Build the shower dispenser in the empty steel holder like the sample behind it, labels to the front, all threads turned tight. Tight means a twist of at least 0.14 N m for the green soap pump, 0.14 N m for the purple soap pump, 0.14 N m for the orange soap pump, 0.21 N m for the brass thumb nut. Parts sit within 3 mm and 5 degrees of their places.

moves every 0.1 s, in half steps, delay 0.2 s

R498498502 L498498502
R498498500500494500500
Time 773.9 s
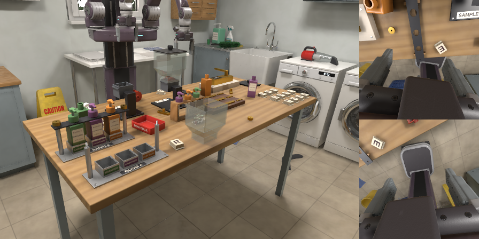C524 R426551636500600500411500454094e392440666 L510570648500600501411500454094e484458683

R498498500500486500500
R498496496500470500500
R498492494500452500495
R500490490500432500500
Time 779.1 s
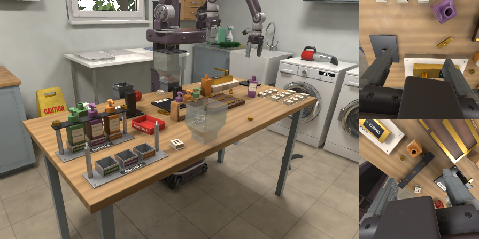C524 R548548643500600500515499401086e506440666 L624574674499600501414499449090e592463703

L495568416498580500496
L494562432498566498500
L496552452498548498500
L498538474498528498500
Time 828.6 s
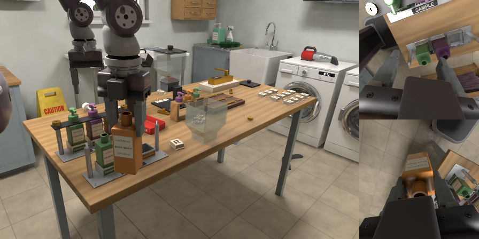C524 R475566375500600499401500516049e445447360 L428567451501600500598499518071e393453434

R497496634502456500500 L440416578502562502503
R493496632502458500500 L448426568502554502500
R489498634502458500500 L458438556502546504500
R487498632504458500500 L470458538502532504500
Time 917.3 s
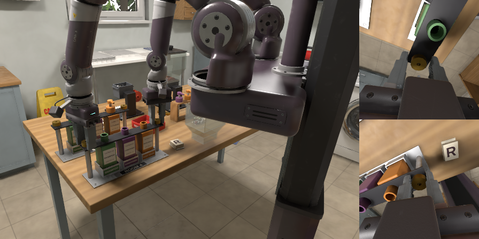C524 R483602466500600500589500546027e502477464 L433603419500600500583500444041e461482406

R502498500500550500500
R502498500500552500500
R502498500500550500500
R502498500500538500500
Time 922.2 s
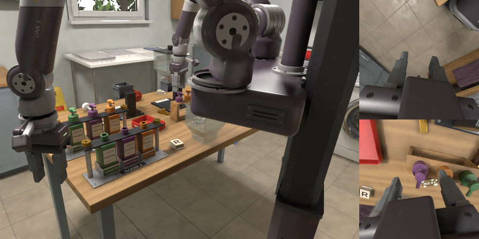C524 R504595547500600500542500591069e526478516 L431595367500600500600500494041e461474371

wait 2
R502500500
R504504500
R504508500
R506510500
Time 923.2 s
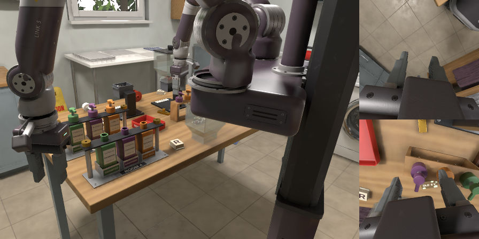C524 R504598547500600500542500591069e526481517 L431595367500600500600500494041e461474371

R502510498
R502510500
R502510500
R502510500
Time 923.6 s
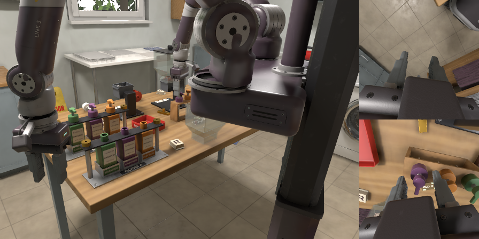C524 R504600547500600500542500591049e525483518 L431595367500600500600500494041e461474371

R502510500
R502510500
R502510498
R502510498
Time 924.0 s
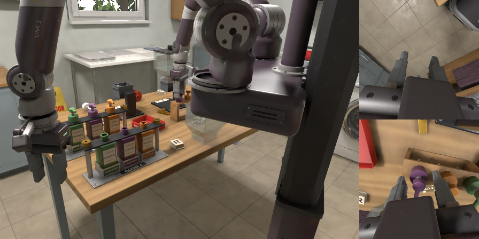C524 R505603547500600500542500591049e525485519 L431595367500600500600500494041e461474371

R502510498
R502510500
R502510500
R500510500
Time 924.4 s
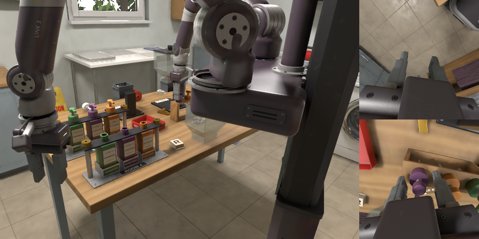C524 R505605547500600500542500591049e524487519 L431595367500600500600500494041e461474371

R502508498
hold
hold
R502498500500500500481
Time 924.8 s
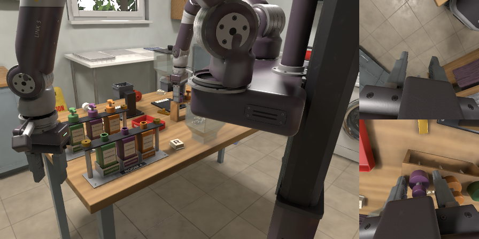C524 R505607547500600500542500591049e524489520 L431595367500600500600500494041e461474371

hold
hold
hold
hold
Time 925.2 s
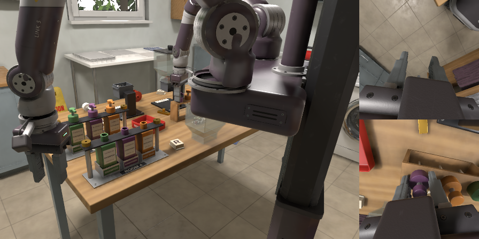C524 R505607547500600500542500591035e524489520 L431595367500600500600500494041e461474371

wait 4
R500498498
hold
R502498498
hold
R502496500
R502488500
R502476500
R502456498
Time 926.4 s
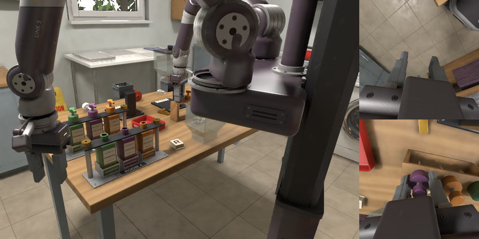C524 R504607547500600500542500591035e524489520 L431595367500600500600500494041e461474371

R502436498
R502412498
R502396498
R500380498
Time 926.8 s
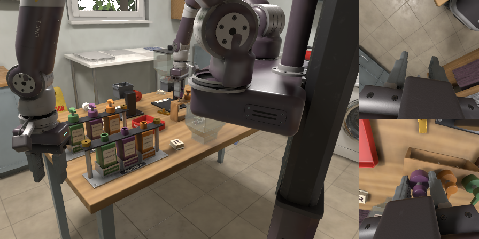C524 R504599547500600500542500591035e526482518 L431595367500600500600500494041e461474371

R498378488
R484398456
R468426418
R455456394
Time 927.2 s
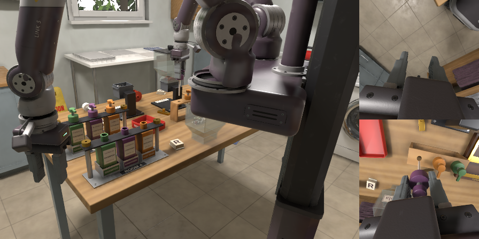C524 R504576546500600501542500591035e531465510 L431595367500600500600500494041e461474371

R451476384
R451490380
R451496380
R451498380498498502500
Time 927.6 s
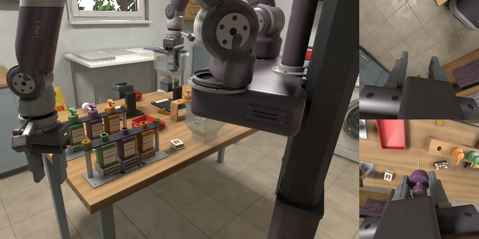C524 R496565527500600501542499591035e529455496 L431595367500600500600500494041e461474371

R451500380
R453502380
R451502380
R451500380
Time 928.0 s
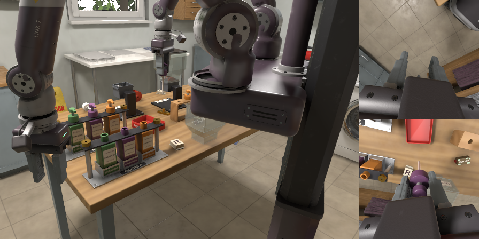C524 R485565503500600501541499591035e524453483 L431595367500600500600500494041e461474371

R451500380
R451500380
R451502380498498500500
R451506382
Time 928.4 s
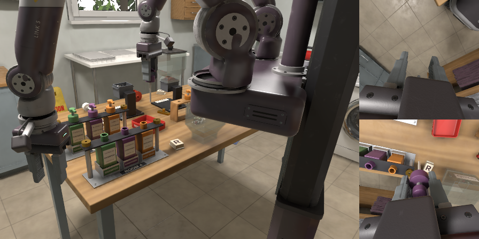C524 R474565478500600501541499591035e518454470 L431595367500600500600500494041e461474371

R455510386
R461514402
R470518422
R482520452
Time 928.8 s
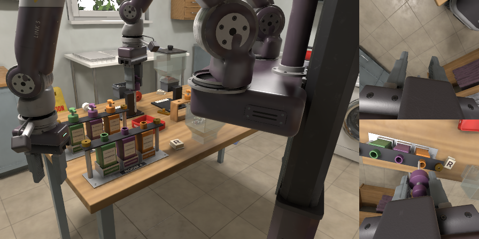C524 R464566455501600501541499591035e512459457 L431595367500600500600500494041e461474371

R492518474
hold
R502504498
hold
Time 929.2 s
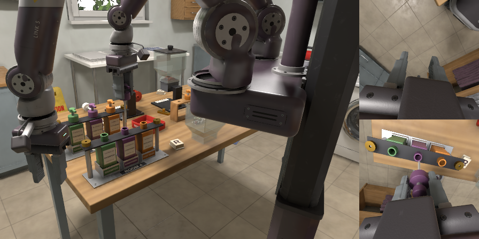C524 R459570443500600501541499591035e508464451 L431595367500600500600500494041e461474371

hold
R500506502
R498518506500498500500
R496536506
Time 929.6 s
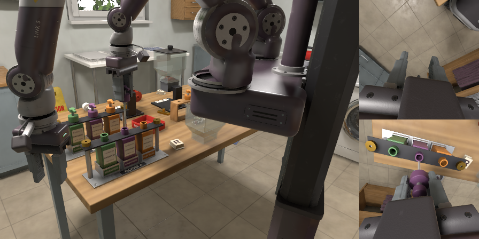C524 R459571443500600500541500591035e507464451 L431595367500600500600500494041e461474371

R498552504
R502558502
R504560502
R504560500
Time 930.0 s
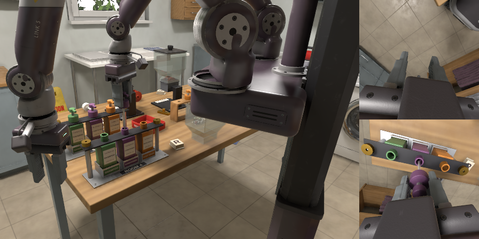C524 R457576443500600500540499592035e504469451 L431595367500600500600500495041e461474371

R502556500
R504542500
R504528502
R504514502
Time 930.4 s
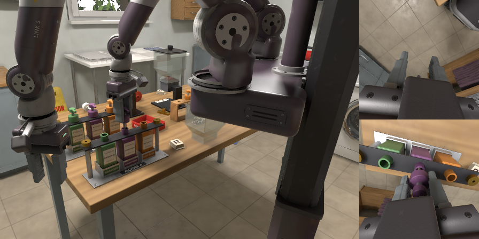C524 R457589443501600501540499592035e499478450 L431595367500600500600500494041e461474371

hold
hold
hold
hold
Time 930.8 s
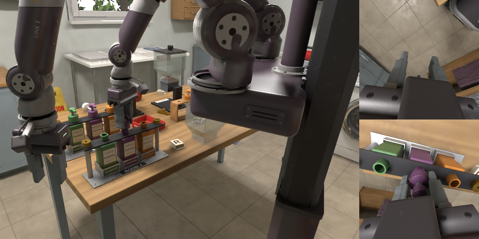C524 R458595443500600500540500592035e498481450 L431595367500600500600500494041e461474371

hold
R502496502
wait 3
R502502500
R504506500
R504508500
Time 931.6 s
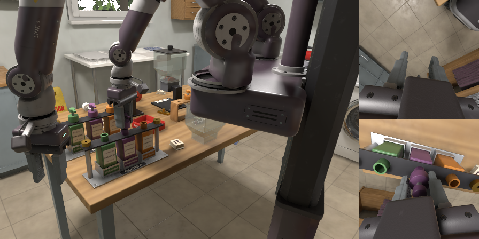C524 R458594444500600500540500592035e498481450 L431595367500600500600500494041e461474371

R504510500
R502510500
R502510500
R504510502
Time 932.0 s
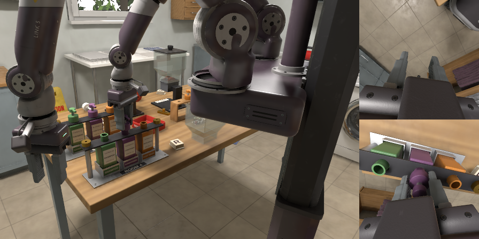C524 R458596443500600500540500592035e498482450 L431595367500600500600500494041e461474371

R504506502
hold
R502498500
hold
